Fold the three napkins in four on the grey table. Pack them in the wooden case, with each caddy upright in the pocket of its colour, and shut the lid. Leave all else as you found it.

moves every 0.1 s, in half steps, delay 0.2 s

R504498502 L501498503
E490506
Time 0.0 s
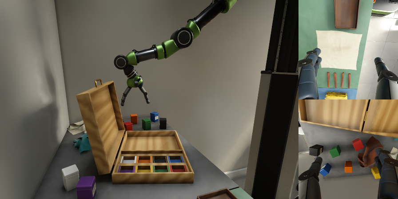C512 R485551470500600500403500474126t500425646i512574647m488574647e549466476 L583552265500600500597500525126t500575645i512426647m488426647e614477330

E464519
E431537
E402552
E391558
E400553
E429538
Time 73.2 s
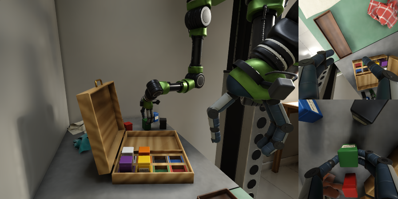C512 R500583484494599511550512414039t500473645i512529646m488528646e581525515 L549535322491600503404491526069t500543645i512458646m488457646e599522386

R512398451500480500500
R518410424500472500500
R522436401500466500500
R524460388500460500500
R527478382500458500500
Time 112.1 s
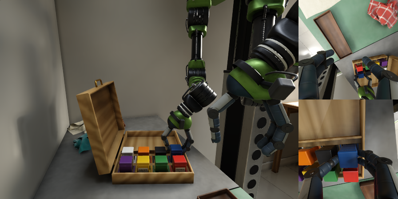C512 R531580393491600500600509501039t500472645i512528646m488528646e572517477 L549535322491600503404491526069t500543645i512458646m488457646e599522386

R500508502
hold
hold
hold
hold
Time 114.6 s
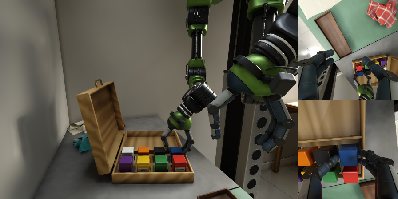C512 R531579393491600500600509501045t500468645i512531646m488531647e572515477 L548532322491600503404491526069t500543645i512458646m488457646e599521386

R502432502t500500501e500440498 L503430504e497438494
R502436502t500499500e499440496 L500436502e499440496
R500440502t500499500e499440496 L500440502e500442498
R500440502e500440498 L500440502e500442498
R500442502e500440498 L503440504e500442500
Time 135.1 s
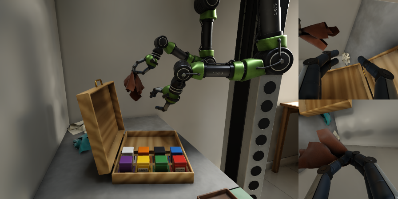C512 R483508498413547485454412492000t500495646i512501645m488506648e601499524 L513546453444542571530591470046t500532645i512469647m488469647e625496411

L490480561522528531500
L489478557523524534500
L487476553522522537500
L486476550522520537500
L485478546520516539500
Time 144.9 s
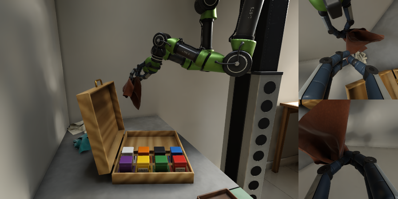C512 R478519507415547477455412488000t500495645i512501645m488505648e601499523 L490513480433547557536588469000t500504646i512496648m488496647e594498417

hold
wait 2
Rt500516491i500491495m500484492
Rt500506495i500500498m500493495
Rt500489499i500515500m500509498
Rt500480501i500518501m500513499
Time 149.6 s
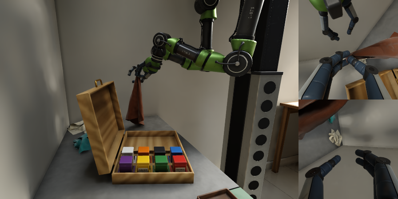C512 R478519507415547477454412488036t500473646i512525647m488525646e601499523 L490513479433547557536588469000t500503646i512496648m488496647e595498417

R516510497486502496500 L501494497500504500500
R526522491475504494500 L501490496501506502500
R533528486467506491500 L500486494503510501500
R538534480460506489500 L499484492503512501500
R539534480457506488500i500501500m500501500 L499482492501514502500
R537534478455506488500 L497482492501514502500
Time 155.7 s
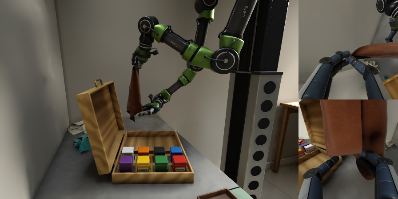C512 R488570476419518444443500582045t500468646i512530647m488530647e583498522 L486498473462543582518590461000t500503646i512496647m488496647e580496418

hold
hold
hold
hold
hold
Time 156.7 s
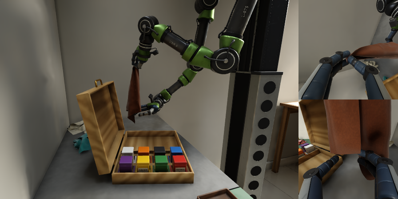C512 R488570476419518444443500582045t500468646i512530647m488530647e583498522 L486498473462543582518590461000t500503646i512496647m488496647e580496418

hold
hold
hold
hold
hold
hold
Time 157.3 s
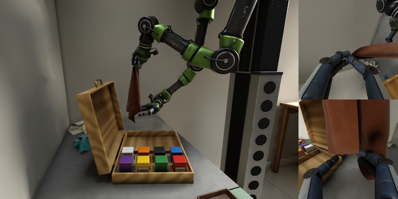C512 R488570476419518444443500582045t500468646i512530647m488530647e583498522 L486498473462543582518590461000t500503646i512496647m488496647e580496418

hold
hold
hold
hold
R503498501500498500500 L503498497500502500500
R503498501500494500500 L504498494
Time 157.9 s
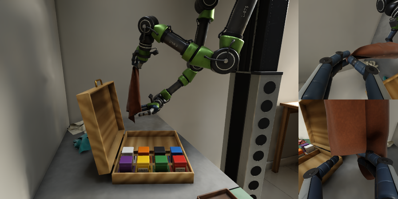C512 R488570476419518444443500582045t500468646i512530647m488530647e583498522 L486498473462543582518590461000t500503646i512496647m488496647e580496418

R504498501500490500500 L504498488502504499500
R504498501500488500500 L505498485503506501500
R506498500500486500500 L506500481503508501500
R506498500500484500500 L508500480503508501500
R506498500500484500500 L508500480503508501500
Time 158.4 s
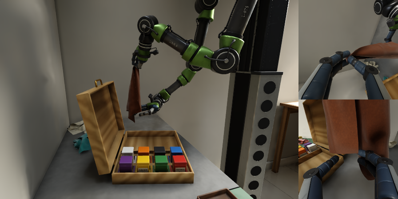C512 R488570476422518440439500579045t500468646i512530647m488530647e582498523 L487498471464543583517590461000t500503646i512496647m488496647e580496417

R506496500500484500500 L508498480503508501500
R506498500500484500500 L506498481503508501500
R506498500500484500500 L506498481501508502500
R504498499499486503500 L505500483500508500500
R506498498500488500500 L506500487500506500500
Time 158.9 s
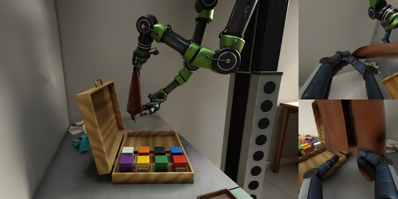C512 R489570476429518432431500572045t500468646i512530647m488530647e577497523 L488498468468541585515591462000t500503646i512496647m488496647e580496416

hold
hold
R503498501500498500500
hold
hold
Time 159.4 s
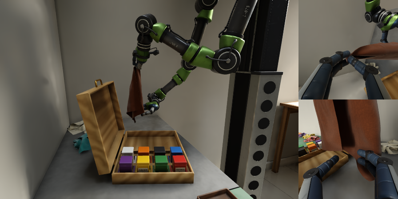C512 R490569476433518427426500568045t500468646i512530647m488530647e573496524 L488498466471541586513591461000t500503646i512496647m488496647e580496415

hold
hold
hold
hold
hold
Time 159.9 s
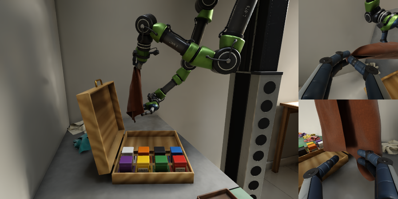C512 R490569476434517427426500567045t500468646i512530647m488530647e573496524 L488498466471541586514591461000t500503646i512496647m488496647e580496415

hold
hold
hold
hold
hold
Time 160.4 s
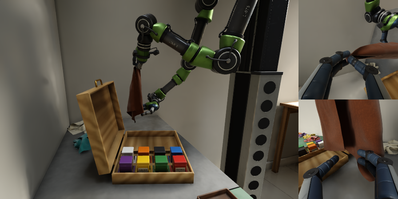C512 R490569476434517427426500567045t500468646i512530647m488530647e573496524 L488498466471541586513591461000t500503646i512496647m488496647e580496415

hold
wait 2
R507498495
R513496493
R521492488
R526486489501500502500
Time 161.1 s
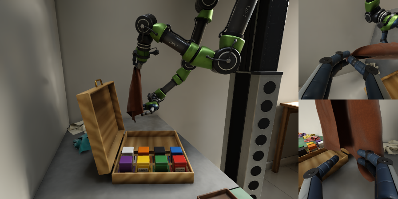C512 R490569476434517427426500567045t500468646i512530647m488530647e573496524 L488498466471541586513591461000t500503646i512496647m488496647e580496415

R523478487
R516470490t500501500
R508464493
R505462496
R504462499
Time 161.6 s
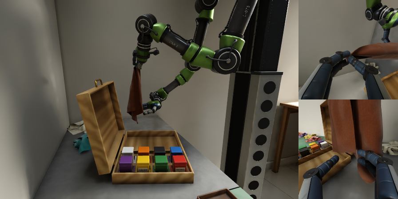C512 R493567474434517427426500567045t500468646i512530647m488530647e581498523 L488498466471541586513591461000t500503646i512496647m488496647e580496415

R504462499i500499500m500499500
R504466499 L502498499
R504472499
R502480499
hold
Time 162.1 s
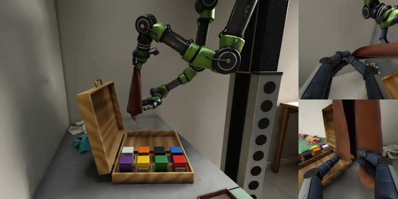C512 R494560473434517427426500567043t500469646i512530647m488530647e587499523 L488498466471541586514591461000t500503646i512496647m488496647e580496415

hold
hold
hold
hold
hold
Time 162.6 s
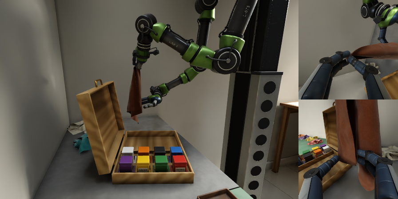C512 R494558473434517427426500567043t500469646i512529647m488529647e589499523 L488498466471541586513591461000t500503646i512496647m488496647e580496415

hold
hold
hold
hold
hold
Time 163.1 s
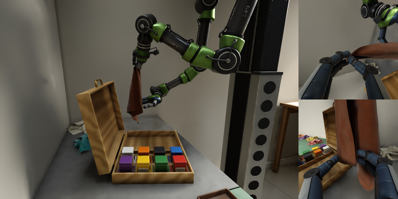C512 R494557473434517427426500567043t500469646i512529647m488529647e589499523 L488498466471541586513591461000t500503646i512496647m488496647e580496415

hold
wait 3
R501500497t500503499i500498500m500499500
R498500494t500507498i500495499m500495499
Rt500506500i500494500m500495500
Ri500495500m500495500
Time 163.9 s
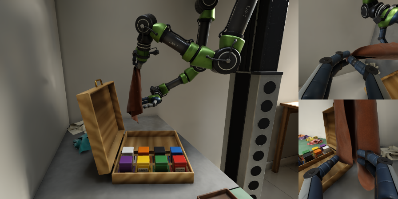C512 R494558473434517427426500567042t500470646i512529647m488529647e589499523 L488498466471541586513591461000t500503646i512496647m488496647e580496415

Rt500503500i500495500m500496500
Rt500505500i500495500m500496500
Rt500505500i500495500m500496500
Rt500504500i500495500m500496500
Rt500505500i500495500m500496500
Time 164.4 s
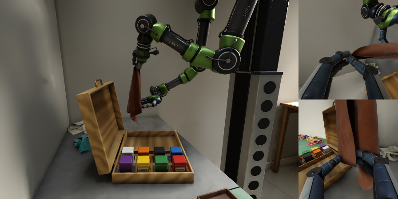C512 R493558472434517427426500567030t500476645i512522647m488523646e588499523 L488498466471541586514591461000t500503646i512496647m488496647e580496415

Rt500505500i500495500m500496500
Ri500495500m500496500
Rt500505500i500495500m500496500
Rt500505500i500495500m500496500
Rt500505500i500495500m500496500
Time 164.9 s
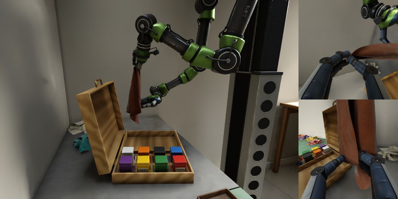C512 R493558472434517427426500567015t500484645i512515647m488517646e588499523 L488498466471541586513591461000t500503646i512496647m488496647e580496415

Rt500505500i500495500m500496500
Rt500505500i500495500m500496500
Rt500505500i500495500m500496500
Rt500505500i500495500m500495500
Rt500505500i500494500
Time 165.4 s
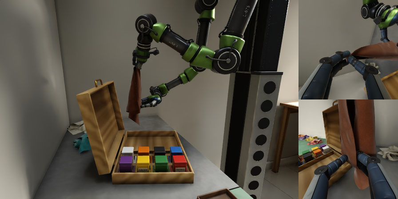C512 R493558472434517427426500567001t500491645i512508647m488512646e588499523 L488498466471541586513591461000t500503646i512496647m488496647e580496415

Rt500505500m500495500
Rm500495500
Rt500502499m500494500
Rm500493499
Rt500508496i500492496m500495497
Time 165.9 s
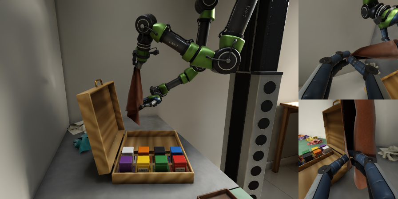C512 R493558472434517427426500567000t500494647i512505649m488507647e588499523 L488498466471541586513591461000t500503646i512496647m488496647e580496415

Rt500515493i500488494m500492495
Rt500521490i500484492m500488493
Rt500521489i500484492m500487493
hold
Rt500519490
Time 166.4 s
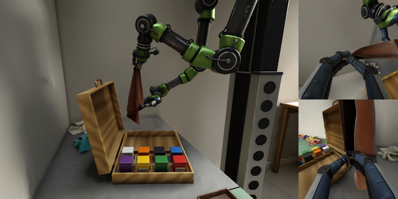C512 R493558472434517427426500567000t500495647i512504648m488506647e588499523 L488498466471541586513591461000t500503646i512496647m488496647e580496415

hold
hold
hold
hold
hold
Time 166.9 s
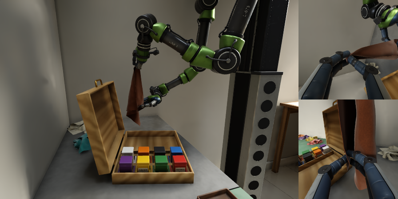C512 R493558472434517427426500567000t500495646i512504648m488506647e588499523 L488498466471541586513591461000t500503646i512496647m488496647e580496415

hold
hold
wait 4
R503496501505502502500 L505498496500496500500
R505494502511506507500 L508498493499492498500
R507488508519510512500 L515498488498484494500
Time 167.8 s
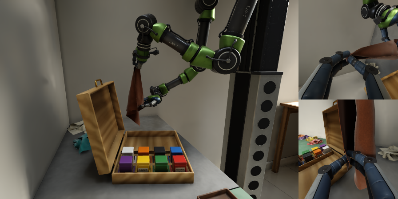C512 R493558472434517427426500567000t500495646i512504648m488506647e588499523 L488498466471541586513591461000t500503646i512496647m488496647e580496415

R508482512527514516500 L518496485497480492500
R508478516531518516500 L522496484495476491500
R507474519534518518500 L522498484495474491500
R504474524536518517500 L520500484495472491500
R503472531536518517500 L520500484495472491500
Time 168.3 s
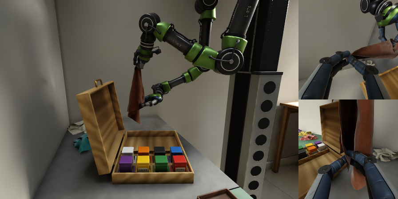C512 R494556474428521434431486571000t500495646i512504648m488506647e597499523 L490498464464543583520590462000t500503646i512496647m488496647e583497415

R501472533537518514500 L520502484495472491500
R500470536536518513500 L521502486495472491500
R501470538538518512500 L519504487495472493500
R500470540538518510500 L519508489495472493500
R498468543539518509500 L518510491494472496500
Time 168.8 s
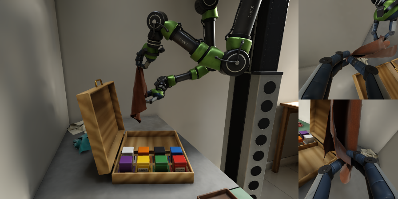C512 R494551480418528449442462572000t500496646i512504648m488506647e610498523 L493498460452549573533587463000t500503646i512496647m488497647e589498415

R496468544541516507500 L519512493494472496500
R495468546541514507500 L517514494494472496500
R494466549542514504500 L518516496494472496500
R494466553541512502500 L518520498495472498500
R492464554543508502500 L517522500495470498500
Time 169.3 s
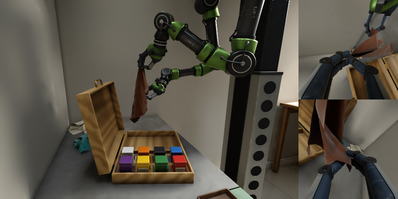C512 R493546489412535467452441565000t500496646i512504648m488506647e618496524 L496501458441553561542584467000t500503645i512496647m488497646e595498414

R490462557542502500500 L518526502496470499500
R490462557542496500500 L517526505496470499500
R490460557542490498500 L515528507496472501500
R490460557540486499500 L515530507496472501500
R490458555540484499500 L514534510496472501500
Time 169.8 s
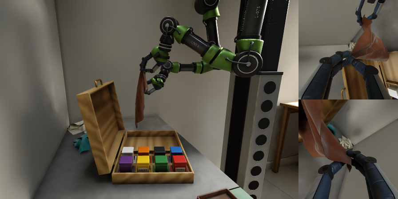C512 R492539499411541481455425547000t500496646i512504648m488506647e619496524 L498505458431556546550583473000t500503645i512496647m488497646e601499413

R492458554539482497500 L514536510496472501500
R492454550539482497500 L513538512497472503500
R492450548539482497500 L514538514499474504500
R491448541539480497500 L514540514499474504500
R492448537537480497500 L514540514499474504500
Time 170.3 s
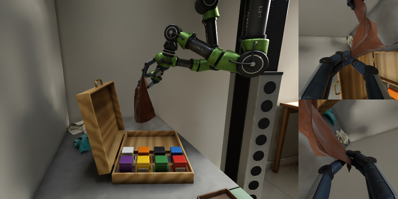C512 R490532510414548483450416521000t500496646i512504648m488506647e615497522 L500512459423556531553582481000t500503645i512496647m488497646e606499411

R494452530533482497500 L511534513499478504500
R497460522525486498500 L510528509499482504500
R498472513516492498500 L506518506
hold
L504502501500498500500
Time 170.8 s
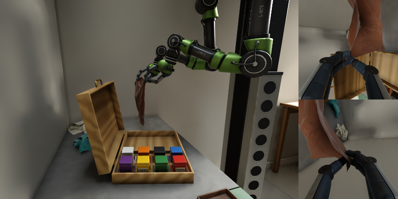C512 R488522517417553484447416494000t500496646i512504648m488506647e609498522 L502519462418554517553584489000t500503645i512496647m488497646e608499409

R504498499502500499500
R504498499
hold
hold
hold
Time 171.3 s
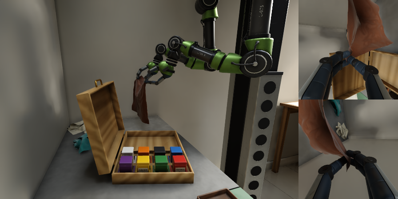C512 R488521518418555485446416490000t500496646i512504648m488506647e608498522 L503521462417554515553584490000t500503645i512496647m488497646e609499409

hold
hold
hold
hold
hold
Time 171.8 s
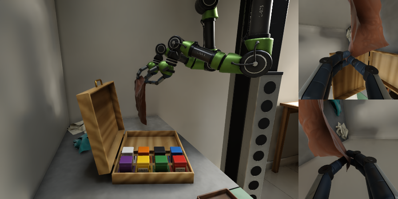C512 R488521518418555485446416490000t500496646i512504648m488506647e607498522 L503520462417554515553584490000t500503645i512496647m488497646e609499409

hold
hold
hold
hold
hold
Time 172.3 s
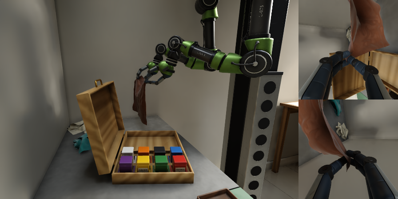C512 R488521518418555485446416490000t500496646i512504648m488506647e607498522 L503520462417554515553584490000t500503645i512496647m488497646e609499409

hold
hold
hold
hold
hold
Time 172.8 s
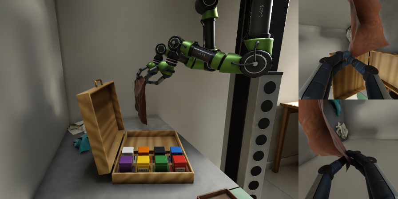C512 R488521518418555485446416490000t500496646i512504648m488506647e607498522 L503520462417554515553584490000t500503645i512496647m488497646e609499409

hold
hold
hold
hold
hold
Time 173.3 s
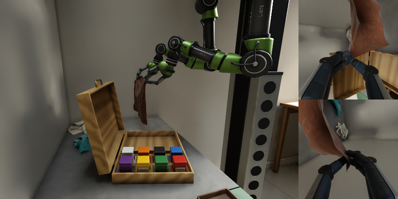C512 R488521518418555485446416490000t500496646i512504648m488506647e607498522 L503520462417554515553584490000t500503645i512496647m488497646e609499409

hold
hold
hold
hold
hold
hold
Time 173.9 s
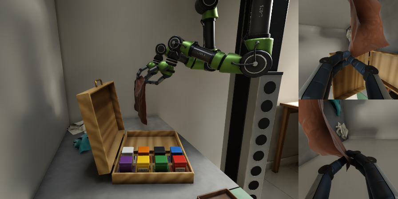C512 R488521518418555485446416490000t500496646i512504648m488506647e607498522 L503520462417554515553584490000t500503645i512496647m488497646e609499409

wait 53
R511500500 L511500500
R522504501500502500500 L521502499
R535508502500504500500 L536504500499500498500
R547514502501506497500 L549506500
R554516504501506497500 L557510499499500496500
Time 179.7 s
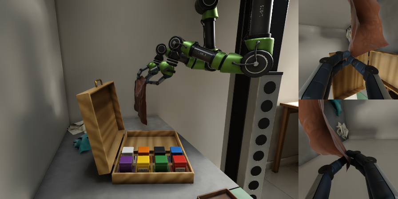C512 R489521518418555485446416490000t500496646i512504648m488506647e608498522 L503521462417554515553584490000t500503645i512496647m488497646e609499409

R559520504501508497500 L559512500
R558522507501508497500 L558516501499500496500
R558524507501508497500 L556518503
R556526508501508497500 L555520506499500496500
R554526508499508498500 L554522508
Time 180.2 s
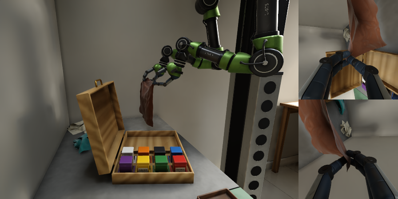C512 R499525519418556489444417493000t500496646i512504648m488506647e619496522 L514523462418556515555583490000t500503645i512496647m488497646e615498404

R553526511499506498500 L555524510501500496500
R553526513501504497500 L553524513501500496500
R553528513501502496500 L553526513501500496500
R552530513 L551528512501500496500
R545534512501500496500 L546536511499500496500
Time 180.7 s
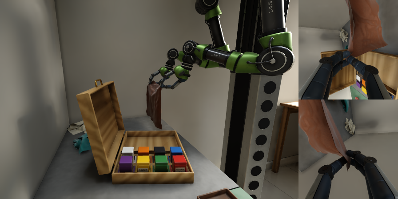C512 R509529521418557493443418495000t500496646i512504648m488506647e630492522 L524527464420558515557582490000t500503645i512496647m488497646e619496398

R535540509501500496500 L535542509498500494500
R514544504501500496500 L514544504500500494500
R490546497501500496500 L490544497500500494500
R472544493501500496500 L471544491
R460540489501500496500 L460540489499500496500
